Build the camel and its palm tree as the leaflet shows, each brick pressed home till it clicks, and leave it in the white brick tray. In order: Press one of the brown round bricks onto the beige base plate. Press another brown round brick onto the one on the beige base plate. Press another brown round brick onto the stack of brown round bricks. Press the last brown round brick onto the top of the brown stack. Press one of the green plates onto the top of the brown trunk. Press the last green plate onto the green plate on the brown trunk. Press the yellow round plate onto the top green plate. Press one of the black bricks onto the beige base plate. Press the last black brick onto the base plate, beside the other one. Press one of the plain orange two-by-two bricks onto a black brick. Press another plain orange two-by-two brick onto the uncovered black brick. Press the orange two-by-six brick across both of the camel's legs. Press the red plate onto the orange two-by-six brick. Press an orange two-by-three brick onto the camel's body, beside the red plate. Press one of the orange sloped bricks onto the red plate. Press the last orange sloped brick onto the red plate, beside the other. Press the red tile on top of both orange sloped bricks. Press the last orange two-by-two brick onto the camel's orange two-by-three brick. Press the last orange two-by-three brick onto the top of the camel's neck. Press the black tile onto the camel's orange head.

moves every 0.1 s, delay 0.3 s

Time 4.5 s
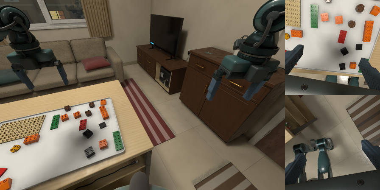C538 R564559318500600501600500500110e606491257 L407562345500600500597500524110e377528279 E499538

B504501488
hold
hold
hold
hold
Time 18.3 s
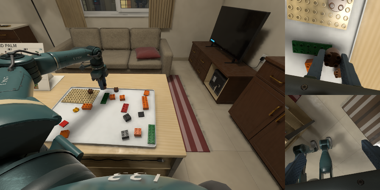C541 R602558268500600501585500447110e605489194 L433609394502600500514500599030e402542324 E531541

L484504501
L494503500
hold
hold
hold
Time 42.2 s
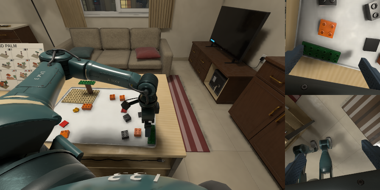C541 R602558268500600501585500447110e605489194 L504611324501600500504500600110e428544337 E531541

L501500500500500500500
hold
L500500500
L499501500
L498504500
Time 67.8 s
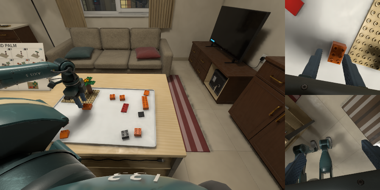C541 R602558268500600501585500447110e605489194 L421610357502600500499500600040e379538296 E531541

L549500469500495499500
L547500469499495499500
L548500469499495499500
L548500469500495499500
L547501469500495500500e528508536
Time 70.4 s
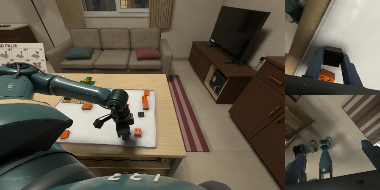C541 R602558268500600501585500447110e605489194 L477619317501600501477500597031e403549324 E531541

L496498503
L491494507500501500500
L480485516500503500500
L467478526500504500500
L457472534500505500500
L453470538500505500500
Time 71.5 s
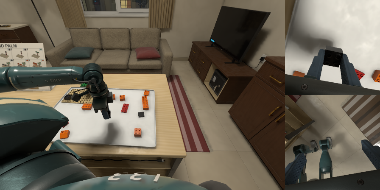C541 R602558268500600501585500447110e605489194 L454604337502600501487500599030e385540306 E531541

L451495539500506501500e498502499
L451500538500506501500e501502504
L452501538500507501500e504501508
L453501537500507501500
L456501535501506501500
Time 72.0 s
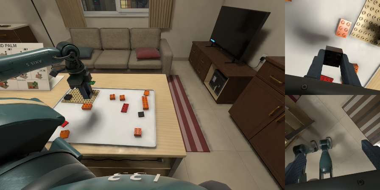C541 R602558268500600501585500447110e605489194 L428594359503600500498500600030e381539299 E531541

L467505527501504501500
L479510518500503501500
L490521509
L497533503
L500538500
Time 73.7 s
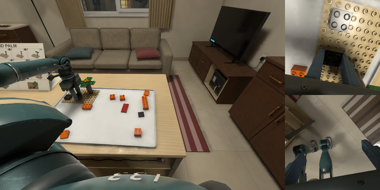C541 R602558268500600501585500447110e605489194 L402615380502600500510499599030e387542308 E531541

L499508500
L500510500
L499513500
L499513499
L499514499
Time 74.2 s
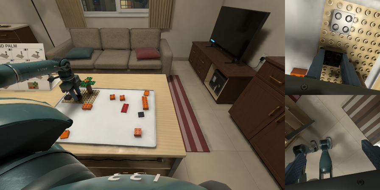C541 R602558268500600501585500447110e605489194 L402618380503600501511499599030e387542309 E531541

hold
hold
L500508500
L500503500499500500510
L500502500
L500501500
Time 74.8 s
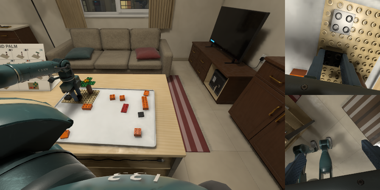C541 R602558268500600501585500447110e605489195 L402618380503600501511499599030e387542309 E531541

hold
L500498500
L500492501
L500482501
L500467500
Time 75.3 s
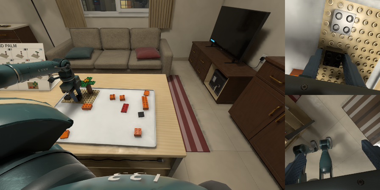C541 R602558268500600501585500447110e605489194 L402618380503600500511500599040e387542309 E531541

L501457499
L505454497
L512459493
L526473485500499500500
L538489477
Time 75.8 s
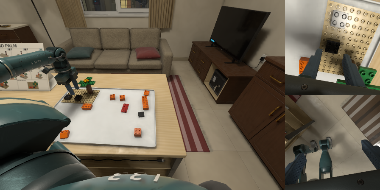C541 R602558268500600501585500447110e605489194 L402603380503600500511499599040e385540306 E531541

L547497471
Re500500501 L552500468499499500500e497503495
L553501467
L555500467500499499500
L554502467
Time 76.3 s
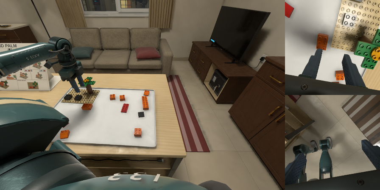C541 R602558268500600501585500447110e605489194 L420593368502600501510499600040e382539302 E531541

L555505467499499499500
L554511467
L554517467500499499500
L554522467
L554525467500499500500
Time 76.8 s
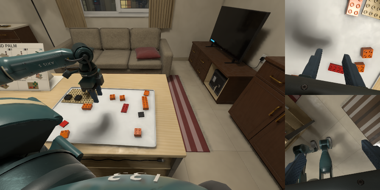C541 R602558268500600501585500447110e605489194 L448594349502600500508499600040e384540305 E531541

L553526467e536510536
L552525467499499499500e541509535
L549521469
L542517474500499499500
L528512482
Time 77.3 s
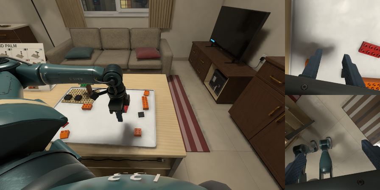C541 R602558268500600501585500447110e605489194 L476606330501600500506499600040e399544321 E531541

L514506491
L505502497
hold
hold
L499504500
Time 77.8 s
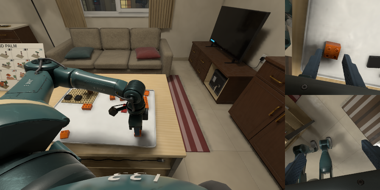C541 R602558268500600501585500447110e605489194 L492613320502600500505500600040e417549333 E531541

L498508499500500501500
L498512500
L500514500
L500511500
L500507500
L500504500
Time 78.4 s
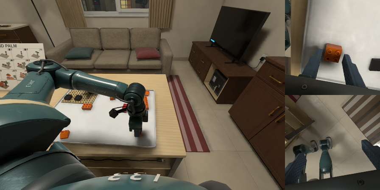C541 R602558268500600501585500447110e605489194 L492616320501600500505500600040e417551332 E531541

L500502500500500500460
hold
hold
hold
L499499500
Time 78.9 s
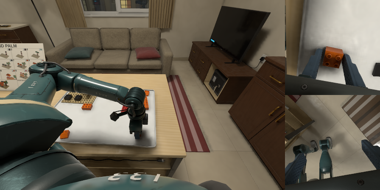C541 R602558268500600501585500447110e605489194 L492620320501600500505500600039e418552332 E531541

L496497502
L491494506
L477486513
L462479521
L451478527
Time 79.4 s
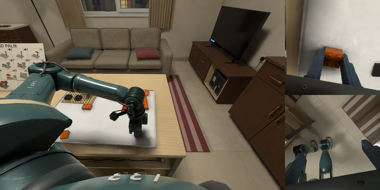C541 R602558268500600501585500447110e605489194 L490619321501600500505500600030e415551331 E531541

L446481530499501500500
L445489530
L444496531500501501500
L444500530
L444500530500501501500
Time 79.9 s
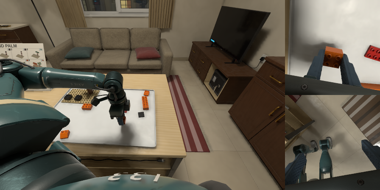C541 R602558268500600501585500447110e605489194 L471610332502600500506500600030e396544319 E531541

L445500530
L445501530500501500500
L444501530e492499487
L444500531501501501500e494501491
L445500530501502501500e497501496
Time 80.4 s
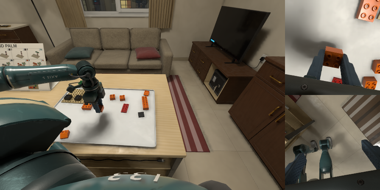C541 R602558268500600501585500447110e605489194 L441609350502600499507500600030e383540303 E531541

L446500530e500500502
L445501530500501500500e504502507
L446501530
L450502527500501501500
L458502524
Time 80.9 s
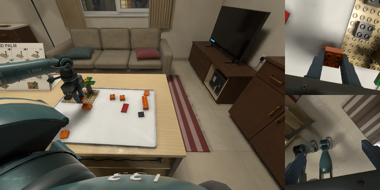C541 R602558268500600501585500447110e605489194 L411609367502600500509500600030e381539299 E531541

L472503517
L486504509
L495503503
hold
hold
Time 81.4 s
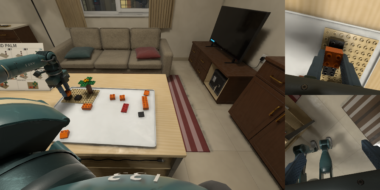C541 R602558268500600501585500447110e605489194 L387610381502600500510500600030e386541307 E531541

L500500501
hold
hold
L500503500500501500500
L499505499
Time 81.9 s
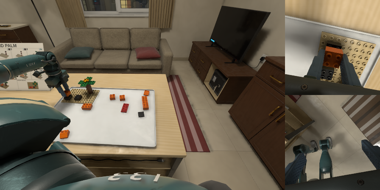C541 R602558268500600501585500447110e605489194 L386611382502600500510500600030e386541308 E531541

L499506499
L500506500
L500507500
L500510500
L499514500
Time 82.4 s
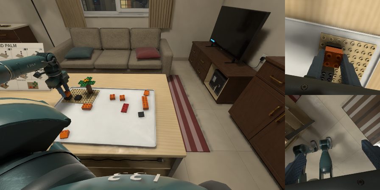C541 R602558268500600501585500447110e605489194 L386612382502600500511500599030e386541308 E531541

L499514499
hold
hold
L500508500
L500503500499501500510
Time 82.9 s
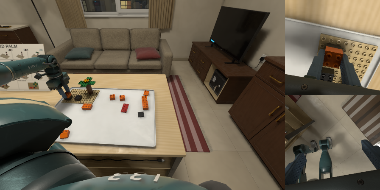C540 R602558268500600501585501447110e604489195 L385614382502600501511499599030e386542309 E531541

L500502500
hold
hold
L501498500
L502492500500499500500
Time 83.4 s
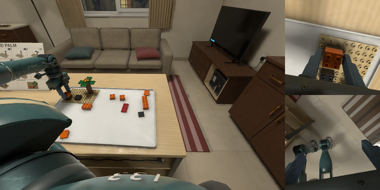C541 R602558268500600501585500447110e605489194 L386614381502600500511500599040e387542308 E531541

L506482501
L519467501500497500500
L533457501500496500500
L545457502500494500500
L552465502500493500500
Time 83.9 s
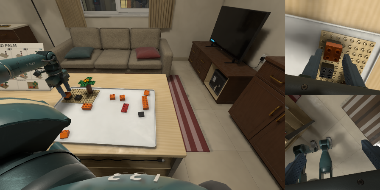C541 R602558268500600501585500447110e605489194 L388609382502600500510500599040e386541308 E531541

L557480502500493499500
L558494502500493499500
L558505502500492500500e513500518
L557513502500492500500e516500520
L557525502500493499500e519503522
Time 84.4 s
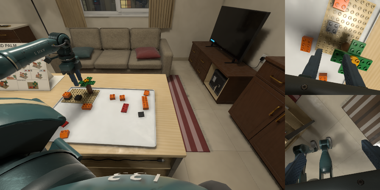C541 R602558268500600501585500447110e605489194 L414591382502600501498499600040e388540310 E531541

L556535502500493499500e522506523
L549539501500494500500e523508521
L539537501500495500500e521510517
L523528500
L510517500500498499500
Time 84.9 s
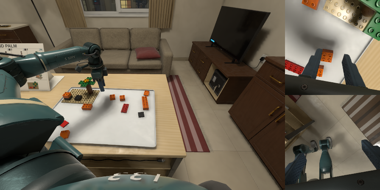C541 R602558268500600501585500447110e605489194 L445603382502600500485500599040e398542320 E531541

L503507500
hold
L500500500
hold
L499501500
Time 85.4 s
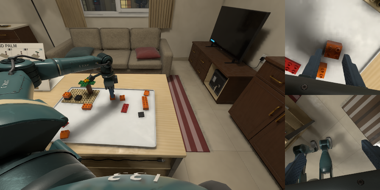C541 R602558268500600501585500447110e605489194 L454614382502600500480501598040e404545326 E531541

L497503499500501501500
L496507499
L497511499
L499512500
L500510500
L500507500
hold
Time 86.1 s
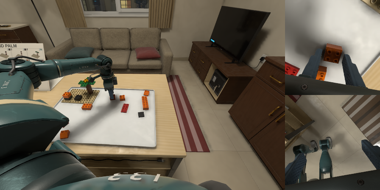C541 R602558268500600501585500447110e605489194 L453617381502600500481500598040e404546325 E531541

L500501500501501500460
hold
L500500500500500500500
hold
L500499500
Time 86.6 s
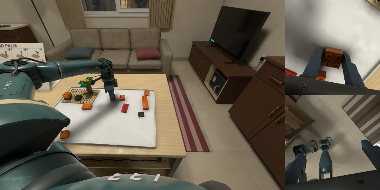C541 R602558268500600501585500447110e605489194 L453620382502600500481500598034e404547325 E531541

L500492500
L499482500
L493467500500501500500
L483456500500502500500
L467451498499505500500
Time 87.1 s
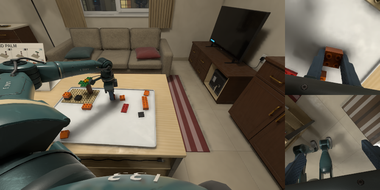C541 R602558268500600501585500447110e605489194 L453619381502600501481500598030e404546325 E531541

L452453498499508500500
L443468497500510500500
L439482497500510500500
L439493497499510500500
L441499497499510500500
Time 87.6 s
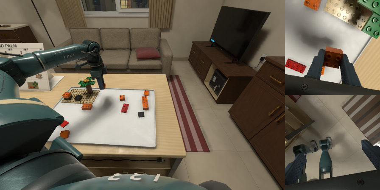C541 R602558268500600501585500447110e605489194 L439596381502600501489500599030e396541319 E531541

L450502497500508500500
L462505497500506501500
L479517498500504501500
L492529500
L498535500
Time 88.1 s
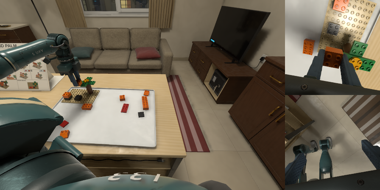C541 R602558268500600501585500447110e605489194 L408592380503600500507500600030e386540308 E531541

L500536500
L500528500
L500516500
L501507500
L501502500
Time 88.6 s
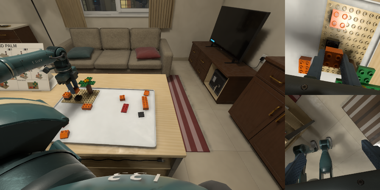C541 R602558268500600501585500447110e605489194 L402607380502600500510500599030e386541307 E531541

L500500500
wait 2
L499501499
L498503499
L498505499500501500500
L499506499
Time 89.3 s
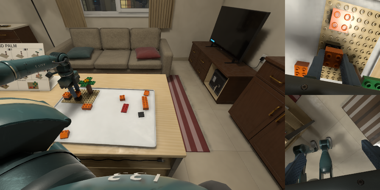C541 R602558268500600501585500447110e605489194 L402611380502600500510500599030e386541308 E531541

L500508500
L500511500
L500514500
L499517499
L499518499
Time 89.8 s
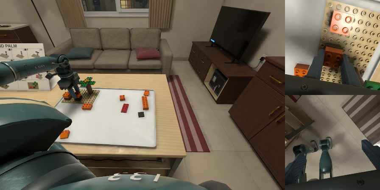C541 R602558268500600501585500447110e605489194 L401613380503600500511499599030e386541308 E531541

hold
L499502502500500499500
R499500502
hold
hold
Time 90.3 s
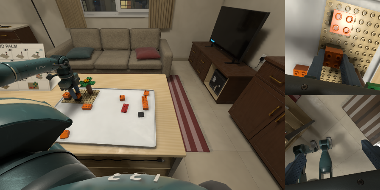C541 R602558268500600501585501447110e604489195 L401614380502600501511499599030e386541308 E531541

hold
hold
L500502500500500500510
hold
hold
L500500500
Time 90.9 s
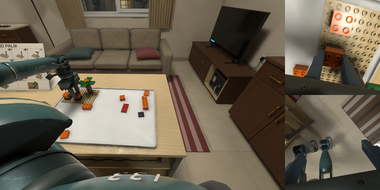C541 R602558268500600501585500447110e605489194 L401614380503600500511499599030e386541308 E531541

L500498500
L500492500
L500482500
L500468500
L501457500
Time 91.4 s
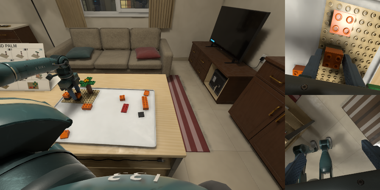C541 R602558268500600501585500447110e605489194 L401614380503600500511499599040e386541308 E531541

L501458500
L505466500500499500540
L517481499500499500540
L531493498499499500540
L546499497499498500540
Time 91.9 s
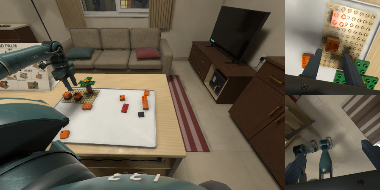C541 R602558268500600501585500447110e605489194 L401597380503600501511499599040e385540306 E531541

L556500495500497500540
L561501494500497500538
L563501494500497500500
L562503495500497500500
L562507495500497500500e521502524
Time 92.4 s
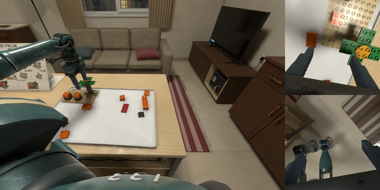C541 R602558268500600501585500447110e605489194 L420591378503600500507499600076e387540309 E531541

L562514494500497499500
L562518494500497499500
L562524494500497500500
L562525495500497500500
L562526494500497500500
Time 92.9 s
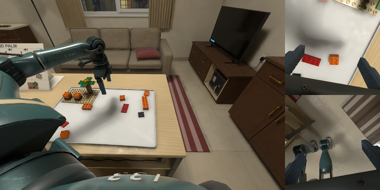C541 R602558268500600501585500447110e605489194 L454595374502600501502499600105e399542321 E531541

L560525494500497500500
L556522494500498500500
L548518495500498500500e540507513
L532512497
L517505499501499499500
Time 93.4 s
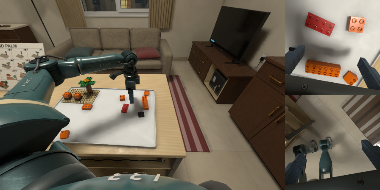C541 R602559268500600501585500447110e605489194 L487608370502600500496500600105e420549334 E531541

L506502500
hold
hold
hold
L499503499
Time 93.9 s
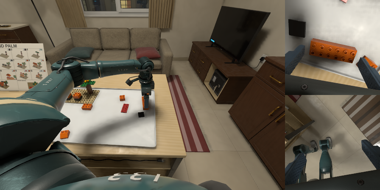C541 R602558268500600501585500447110e605489194 L503613368502600500493500600105e433552338 E531541

L499508499
L499512500
L500513500
L500510500
L500507500
L500504500
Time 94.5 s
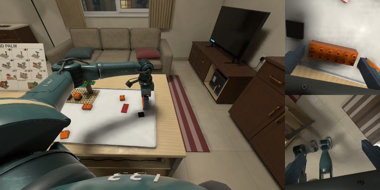C541 R602558268500600501585500447110e605489194 L502616368502600500493500600105e433553337 E531541

L500502500500500500460
L500500500500500500460
L500500500500501500460
L500500500500501500460
L499499500500500500490
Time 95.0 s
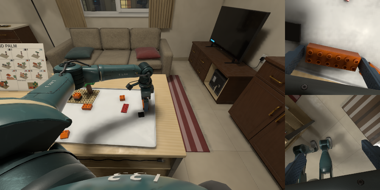C541 R602559268500600501585500447110e605489194 L502620368502600500493500600105e433554337 E531541

L499497500500499500490
L497494500500498500490
L486486502500495500500
L473477503500490500500
L457471504499484500500
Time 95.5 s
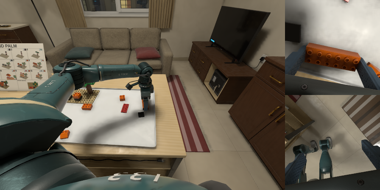C541 R602559268500600501585500447110e605489194 L502619368502600500493500600094e433554337 E531541

L445469505499480500500
L439468506499478500500
L438469506499477501500
L438471506499477501500
L438474506500477500500
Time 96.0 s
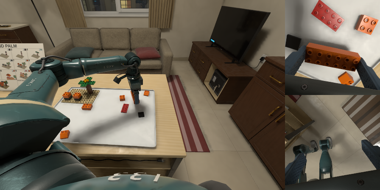C541 R602559268500600501585500447110e605489194 L485607370502600500471500596094e418548333 E531541

L438482506500477500500
L438490506500477501500
L438496506499477501500
L438499505500478500500
L438500505500478500500
